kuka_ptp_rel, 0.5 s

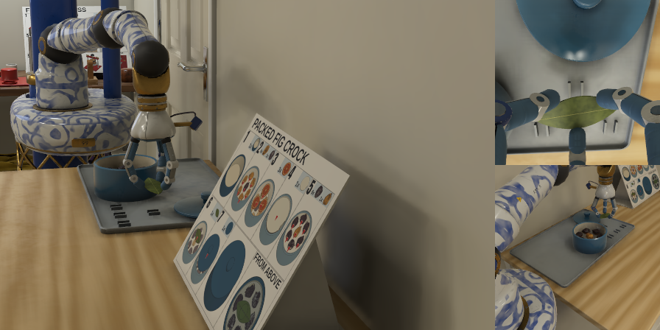R joints -22 73 -37 34 37 76 31, 709 140 876, 5 2 -100, 87 -49 4, 42, tips 0 -28 146, 25 15 146, -26 15 147. Torso joints 527. Base. Camera 2337 -142 1341, -93 27 -25, 28 96 1

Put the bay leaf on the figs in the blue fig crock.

PTP_REL {A1 -12.87, A2 -18.37, A3 -4.44, A4 37.94, A5 -0.16, A6 -11.59, A7 -9.30}
GRIP(35.4)
SET_thumb({thumb_x 0.0, thumb_y -0.4, thumb_z 1.1})
SET_index({index_x 1.4, index_y -1.1, index_z 1.3})
SET_middle({middle_x -0.6, middle_y 0.5, middle_z 1.2})
SET_torso({t1 -0.9})
